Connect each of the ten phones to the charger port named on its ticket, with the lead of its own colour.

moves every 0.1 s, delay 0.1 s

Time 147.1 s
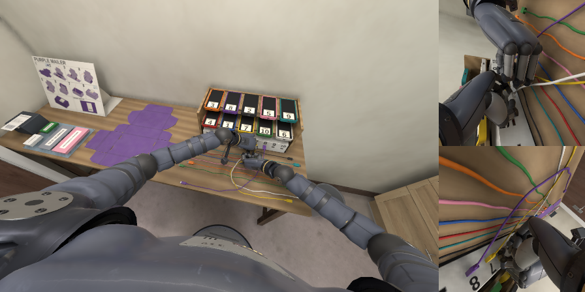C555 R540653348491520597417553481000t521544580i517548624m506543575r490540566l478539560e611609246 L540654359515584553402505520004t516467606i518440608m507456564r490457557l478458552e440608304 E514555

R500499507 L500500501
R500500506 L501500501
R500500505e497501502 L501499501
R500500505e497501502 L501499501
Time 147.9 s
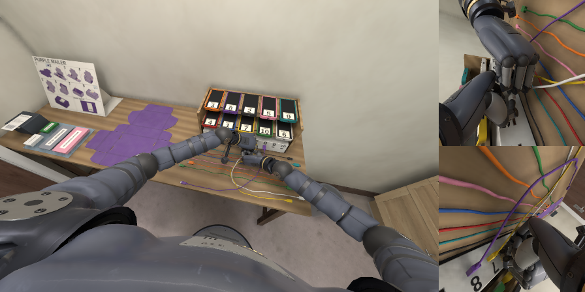C555 R540653353490521597417553481000t521544580i517549625m506543575r490540566l478539560e610608251 L540654360515584553402505520004t516467606i518440608m507456564r490457557l478458552e440608305 E514555

R503497509 Li501505498m500499500
Lt501495497i501505497r500500499l501500499
Lt501494497i501506497m500500499
Lt501493496i501507496m500500499
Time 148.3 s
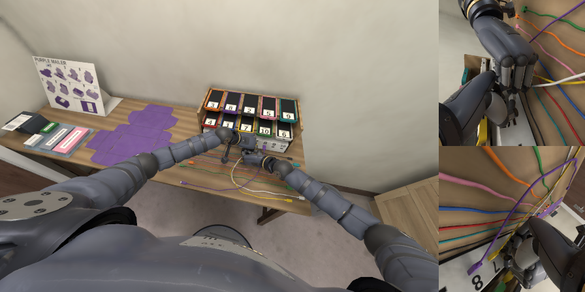C555 R541653353490522597418553480000t521544580i517550625m506543575r490540566l478539560e611607252 L540654361515584553402505520004t516467606i519440608m507455564r490457557l478458552e441608305 E514555

Lt501492496
R502497509i500499500
R503496509
R503495511i500498499 Lr500499499
R503495513i501495498 L500500501
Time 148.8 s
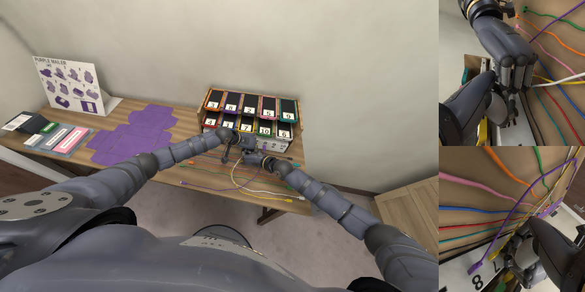C555 R541653353490522597418553480000t521544580i517550625m506543575r490540566l478539560e611607252 L540654360515584553402505520004t516467606i518440608m507455563r490458556l478458551e441608305 E514555

R504495516
R505495518i500497499
R505495520i500497498
R505494521i501496498
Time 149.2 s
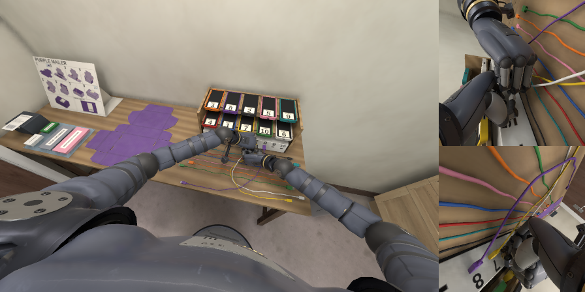C555 R541653354490522597418553479000t521544580i517549625m506543575r490540566l478539560e611606253 L540654361515583553402505520004t516467607i518440608m507455563r490457556l478458551e441608305 E514555

R506493523i501493497
R506494522i502491497
R506492521i502490496
Ri502489495
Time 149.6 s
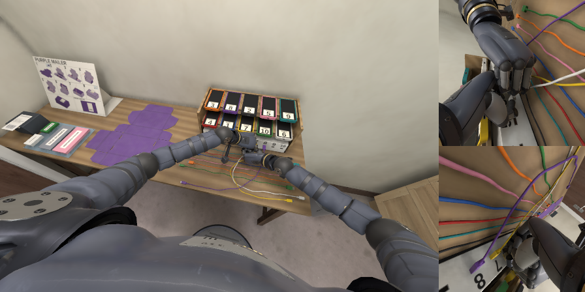C555 R541653355489523597418552478000t521544580i517549625m506543575r490540566l478539560e612605255 L540654361515583553402505520004t515467607i518440608m507455563r490457556l478458551e441608305 E514555

Ri501488495
Ri502487494
Ri502486494
Ri501488495
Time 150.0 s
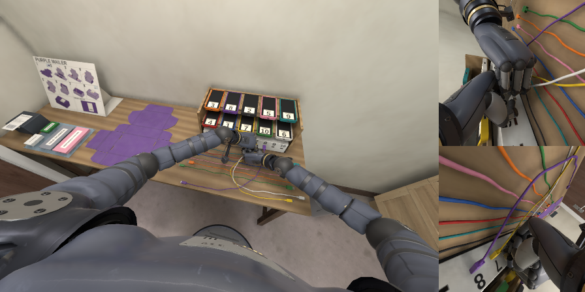C555 R541653355489523597418552478000t521544580i518549625m506543575r490540566l478539560e612605256 L540654361515583553402505520004t515467606i518441608m507455563r490457556l478458551e441608306 E514555

R507495521i497487494
R506494522503502500500
R505491523i501488494
R506490524i503488494
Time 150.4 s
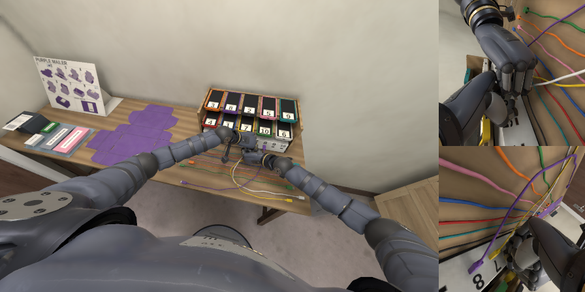C555 R541653356490524597417552479000t521544580i518543623m506543575r490540566l478539560e611606256 L540653361516583553402505520003t516466606i518441607m507455563r490457556l478458551e441608306 E514555

R507490526 Lt502492497i501507498
R508490527 Lt502496499
Ri502491495
Ri502491496 Lt500501504i500503502m500501511r500503510l501503509
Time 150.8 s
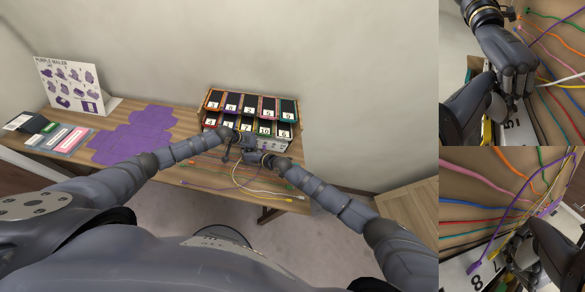C555 R540653356490524597417552479000t521544580i518542622m506543575r490540566l478539560e611606257 L541652361516583553402506520000t518459603i519445606m507455563r490457556l478458551e441608306 E514555

Lt499500503
Ri502492496 Lt499498502i500504501
Ri502491495 Lt500499500i500502499
Ri502492496 Lt501496498i501506497m500500499r500500499l500499498
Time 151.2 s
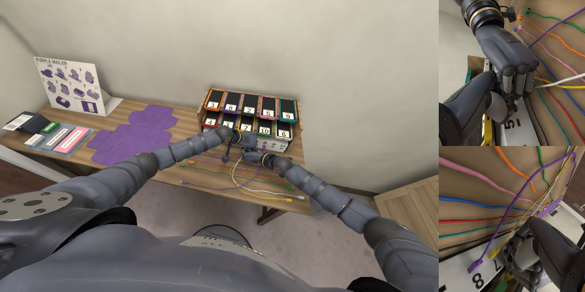C555 R541652356490524597417552479000t521543581i518543623m506543575r490540566l478539560e611606257 L541652362516583553402506520000t517459606i519446609m507456573r490460565l479461559e441608307 E514555

R501503505499500500500i502491496 L500503504499500500500t502493496i502508495m500500497r500500497l501500497
R501503505i501495497 Lt501493496i502509495m500500497l501500497
Lm500500497r500500497l501500497
Ri501497498 Lt501494496i500507496m500500497r500500497
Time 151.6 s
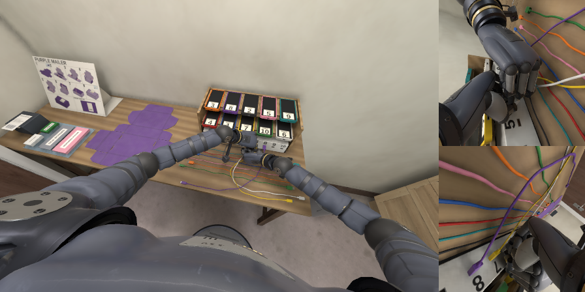C555 R540653354490525596417551478000t521544580i519539621m506543575r490540566l478539560e611605254 L541652360516584552402506520000t518457606i520448608m507456571r490460563l479461557e441608305 E514555

Ri500499500 L499502500t501495496i500506496m500500497r500500497l500500498
R504498501502501500500 Lt501497497i500504497r500500499
R507497494504501499500 L501502502t500505500i500496499m500500502r500500502l500500501
R509496484504501499500 Lt499515501i498487501m500500505r500500504
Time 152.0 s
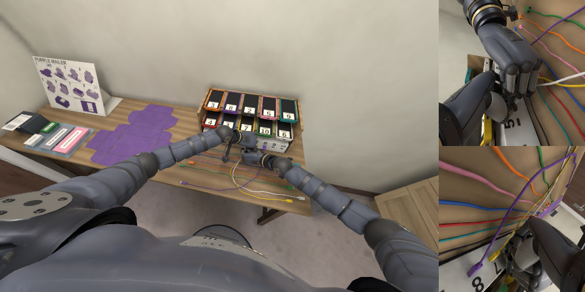C555 R541653354490524597417552479000t521544580i518541622m506543575r490540566l478539560e611606254 L541652361516583553402506520000t518458605i521448607m507456568r490460560l479461554e441608305 E514555

R512494474503500499500i500498499 Lt499517503i498483502m499500506l500499504
R515491470i499502501 Lt500513503i498484502
R515484471501500500500i499504502 L499500500t500507501i498494500m500500502r500500502
R513481475i499504502 L498499499t500502499r500500502l500500501
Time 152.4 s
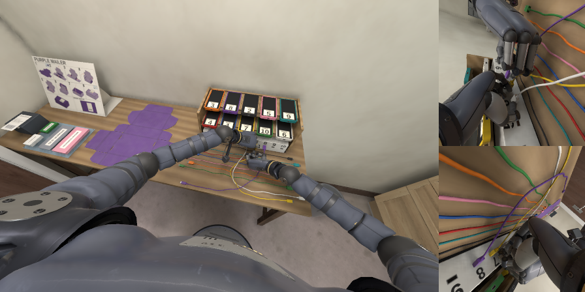C555 R546650345491520598418553481000t521544580i518541622m506543575r490540566l478539560e616606243 L541653361516584553402506520015t517474607i519431608m506456574r490460564l479460558e441608305 E514555

R510483481i499503501 L496496496500500501500t500499499i499502500
R506489488 L492491495l500501501
R502495495 L486484495t500498500
R500499499i500502501 L483481496i500501500
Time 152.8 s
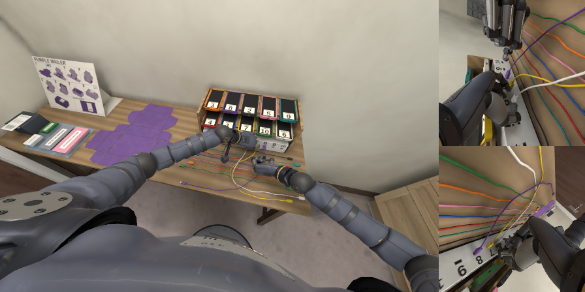C555 R550644337491520598417553482000t521544580i518545624m506543575r490540566l478539560e622602235 L539651359515584553402505520017t517475606i517431608m506456574r490460566l478461559e439608304 E514555

L484482497
Ri500502501 L489488498
hold
L500499500
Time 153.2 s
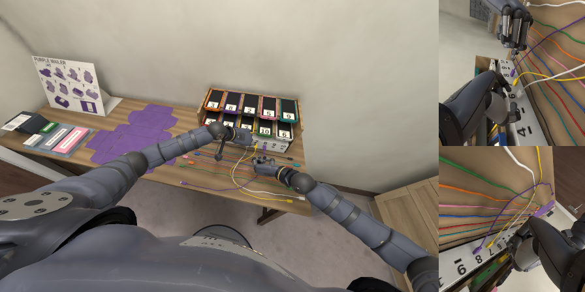C555 R550643336491520598417553482000t521544580i518547624m506543575r490540566l478539560e622602235 L533644358515584553402505520015t517474606i517432608m506456574r490460566l478461560e432606304 E514555

hold
hold
Rt500500502i499504501
Rt499498517i497518504
Rt497481538i497538504
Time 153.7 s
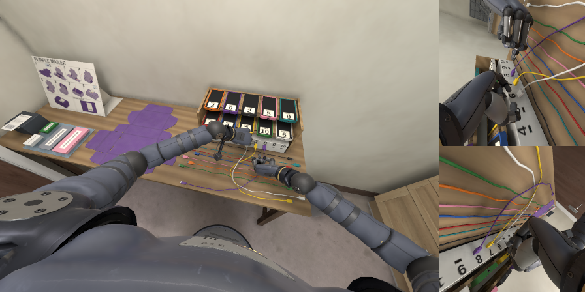C555 R550643336491520598417553482000t521544581i518547624m506543575r490540566l478539560e622602235 L533644358515584552402505520015t517474606i517432608m506456574r490460566l478461560e432606304 E514555

Rt495458539i498550499l501500500
Rt495449523i500540496
Rt498464505i501522495
Rt499482498
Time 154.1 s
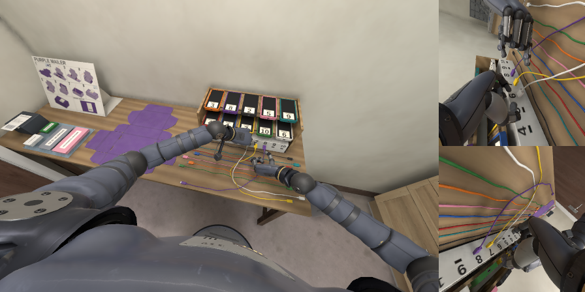C555 R550643336491520598417553482050t516505625i515597626m506543575r490540566l478539560e622602235 L533644358515584553402505520015t517474606i517432608m506456574r490460566l478461560e432606304 E514555

hold
hold
hold
Lt505498501i499496502m500500502
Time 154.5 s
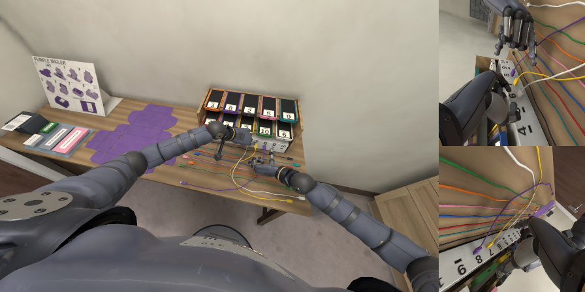C555 R550643336491520598417553482071t515488623i515605624m506543575r490540566l478539560e622602235 L533644358515584553402505520015t517474606i517432608m506456574r490460566l478461560e432606304 E514555

Lt527484502i499479509m499499517r500501508l501500501
Lt544466494i502452506m497467547r498489537l499498519
Lt542450481i507437490m497413539r493444553l492474542
Lt518444470i509454484m499397505r493401524l481431532
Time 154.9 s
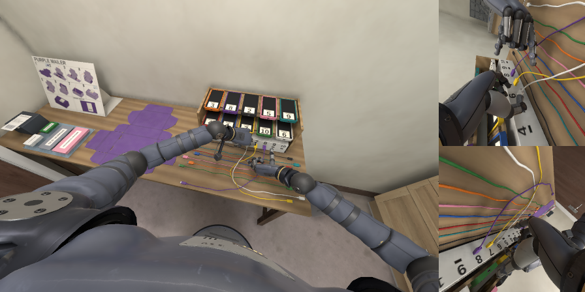C555 R550643336491520598417553482072t515488623i515605624m506543575r490540566l478539560e622602235 L533644358515584553402505520014t545459609i516407618m505452600r490461581l479462565e432606304 E514555

Lt493454471i508480487m501428478r495415495l482420502
Lt488474482i504493493m501481488l490453489
Lt493491494i500499499m501500499r500489491
Lt498508506i493523518m500522514r500505503l500500499
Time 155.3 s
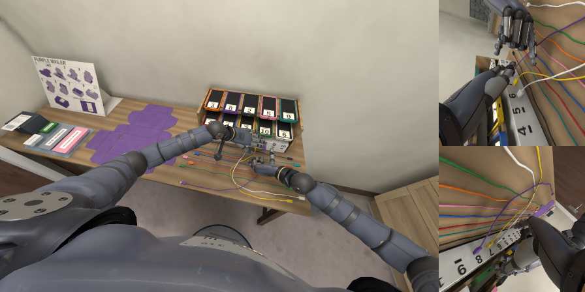C555 R550643336491520598417553482072t515488623i515605624m506543575r490540566l478539560e622602235 L533644358515584552402505520030t563402577i526362602m504351606r483365607l460387595e432606304 E514555

Lt493523513i490557528m500573512r502550517l503523511
Lt481536512i492575521m501596477r506590495l511562504
Lt466540501i499562505m502570455r507582457l516572476
Lt465543498i502537497m502527458r504543449l511548459
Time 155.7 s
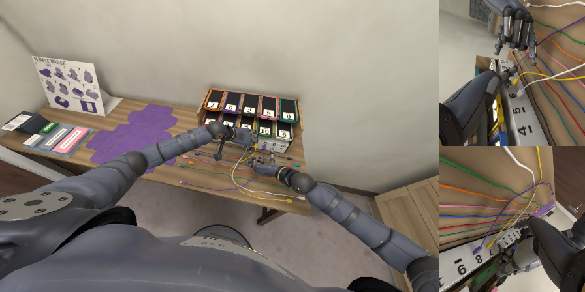C555 R550643336491520598417553482072t515488623i515605624m506543575r490540566l478539560e622602235 L533644358515584553402505520000t560411584i517400626m504408625r484396619l463399601e432606304 E514555

Lt469542496i501518496l507514467
Lt471542491i499509498m500501494l503501486
Lt473540492r500500497l501499495
Lt474540491i499507498m500500499
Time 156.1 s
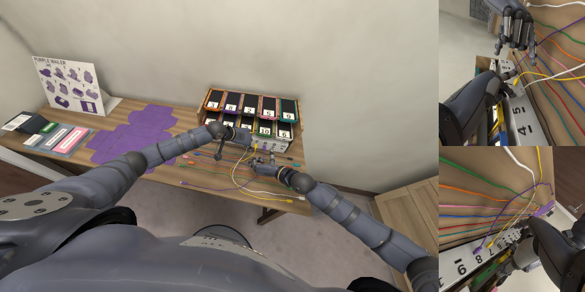C555 R550643336491520598417553482072t515488623i515605624m506543575r490540566l478539560e622602235 L533644358515584553402505520000t552413590i516443627m506456576r490460568l477462562e432606304 E514555

Lt485545484
Rt500509502i499491502 L500499499501501501500t489531494i499503499
R501499499499503501500t500516501i499483498 L500498498503502502500t494511498i498500500
R503498497498507501500t500515499i500484496 L501497496506503503500t496503499
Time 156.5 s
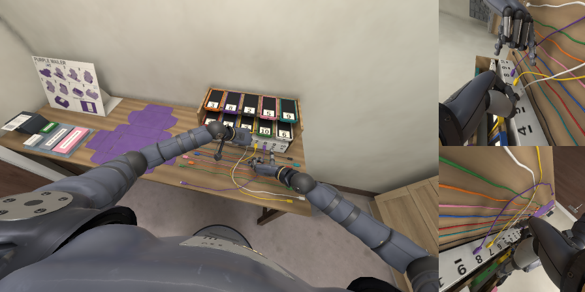C555 R550643336491520598417553482071t515488623i515605624m506543575r490540566l478539560e622602235 L533644358515584553402505520000t530448582i517451625m506456575r490460566l478461560e432605304 E514555

R505498495497511502500t500510494i500487488e482521479 L501496493509504504500t498502499
R507497494496515503500t500510488i501488485e477524476 L502495490511506505500t498501499i499501500
R508496493496517504500t501511485i501489489e474524476 L502494489513507505500t498501500
R509496494495518505500t502512488i502490495 L502494489515508505500
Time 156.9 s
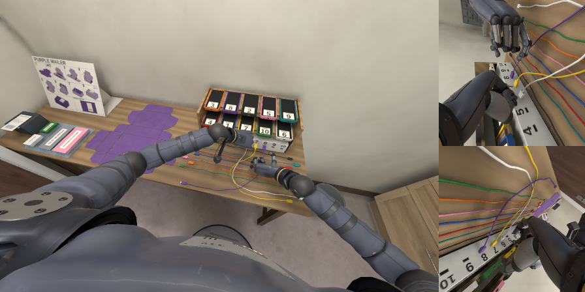C555 R553643335505524597414550492038t515509618i515580613m506543575r490540566l478539560e616609227 L534642355514578562404496527000t524456580i517451625m506456575r490460566l478461560e431606304 E514555

R509497494495518505500t501512494i501491499 L502494489515508505500t499500500i499500500
R508497494496518505500t501509498i501495500 L502494489515509505500
R508497493496519505500t500503499i500497500 L502494489515509505500t499500500i500499500
R509497493496519506500i500498500 L503494489515510505500
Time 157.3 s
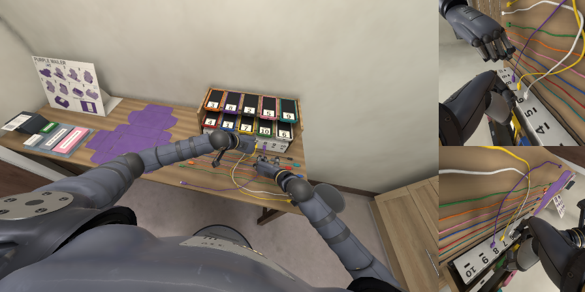C555 R557641332527532591411544512018t517523607i517569608m506543575r490540566l478539560e605618219 L535639351517564575408482536000t522456580i517452624m506456575r490460566l478461560e430606303 E514555

R509497493497518506500t500499500 L503494489514510504500
R509497493497518506500t500503500 L502494489514510503500i500498501
R509498493497518506500t500501500i500498499e464513490 L501495489514511503500i500498501
R508498493497518506500t501503499i501496498m500500498r500500498l501500498 L501495490514511503500
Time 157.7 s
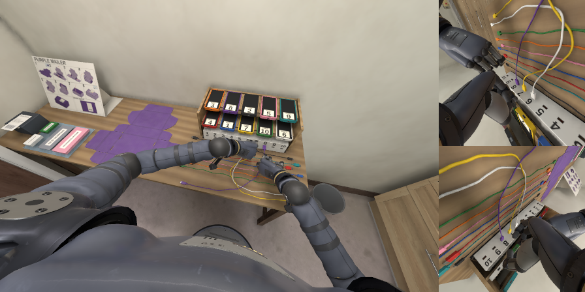C555 R562641329545539581413538531017t517524606i517567608m506543574r490540566l478539560e592624214 L536636348524550583415469543000t521456580i518454624m506456575r490460566l478461560e428606303 E514555

R508499493498518507500t500501500i500499500m500501500r500500499l501500500 L502494490514511503500
R509499494498518507500t500504499i500497499m500500499r500500499l500500499 L502495490514511502500
R509499494499517507500t500501501i499502501m500500501r500500501l500500501 L502495491512511502500
R509499493499517507500e486502500 L502497492510510502500
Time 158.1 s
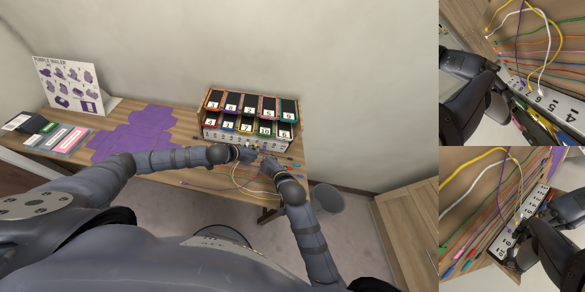C555 R567640325561548563421530554012t517527606i518565607m506543573r490540565l479539559e577628211 L537633343538531587425455548000t521456580i518452625m506456575r490460566l478461560e425604303 E514555

R509500493499518507500e499500503 L501497495508507501500
R510500493500518507500t500499500i500501500e505500505 L501498496506505500500
R510500493500518507500e501501504 L501498498503503500500
R509500493501517507500e498501503 L500499499
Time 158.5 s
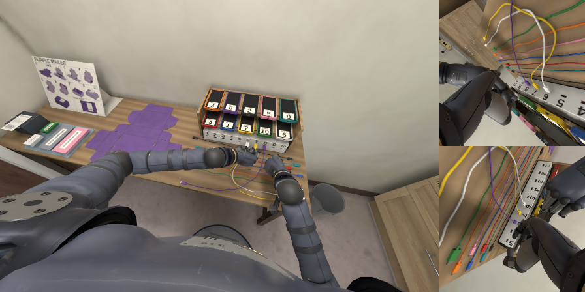C555 R571641321570556545435523573013t517527607i517567608m506543574r490540566l479539560e575629211 L538631340547521586431447550000t521456580i518452625m506456575r490460566l478461560e422603303 E514555

R509500493501517508500e502500504
R510501493501517508500e505500504
R510502493502518507500e503500503
R510504493503518507500e502500502
